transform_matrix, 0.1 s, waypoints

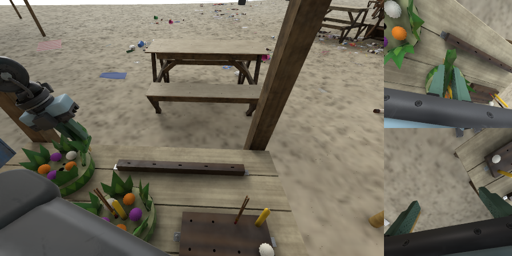R 325 -327 336, 0 0 -100, 0 100 0, 110. L 347 473 219, 17 -24 -96, 54 -79 30, 15. Base. Head 23 42. Camera 154 32 568, 68 29 -67, 39 -92 0
right matrix: -1.000 -0.001 0.002 0.325 -0.001 1.000 0.002 -0.327 -0.002 0.002 -1.000 0.336; gripper: 0.110
left matrix: 0.826 0.538 0.167 0.347 0.563 -0.789 -0.245 0.473 0.000 0.296 -0.955 0.219; gripper: 0.015
base: 0.000 0.000 0.000
head: 0.396 0.734

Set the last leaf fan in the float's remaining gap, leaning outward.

right matrix: -1.000 0.000 0.000 0.325 0.000 1.000 0.001 -0.327 0.000 0.001 -1.000 0.336
left matrix: 0.728 0.655 0.203 0.329 0.686 -0.695 -0.216 0.496 0.000 0.297 -0.955 0.222; gripper: 0.012
base: -0.001 0.000 0.000
head: 0.402 0.736
